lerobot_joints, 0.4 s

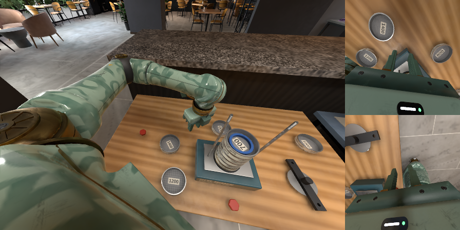R joints 112 73 -111 124 -122 95 71, 408 -333 171, 0 -1 -100, -76 -65 0, 30. L joints 93 40 -89 117 118 -116 3, 446 170 171, 5 11 -99, 93 -38 0, 31. Torso joints 262. Base. Camera 158 51 575, 51 43 -74, 64 -77 0
{"right_j1.pos": 112.3, "right_j2.pos": 72.7, "right_j3.pos": -111.5, "right_j4.pos": 123.7, "right_j5.pos": -122.1, "right_j6.pos": 95.4, "right_j7.pos": 71.3, "right_grip.pos": 28, "left_j1.pos": 93.0, "left_j2.pos": 40.3, "left_j3.pos": -88.9, "left_j4.pos": 117.1, "left_j5.pos": 117.5, "left_j6.pos": -116.0, "left_j7.pos": 3.2, "left_grip.pos": 28, "t1.pos": 262.2, "forward.pos": 0.0, "left.pos": 0.0, "turn_left.pos": 0.0}

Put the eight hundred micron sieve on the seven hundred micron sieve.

{"right_j1.pos": 112.3, "right_j2.pos": 72.7, "right_j3.pos": -111.5, "right_j4.pos": 123.6, "right_j5.pos": -122.1, "right_j6.pos": 95.3, "right_j7.pos": 71.3, "right_grip.pos": 28, "left_j1.pos": 87.2, "left_j2.pos": 28.4, "left_j3.pos": -86.8, "left_j4.pos": 92.0, "left_j5.pos": 110.1, "left_j6.pos": -108.5, "left_j7.pos": 2.9, "left_grip.pos": 28, "t1.pos": 262.2, "forward.pos": 0.1, "left.pos": 0.1, "turn_left.pos": 0.0}
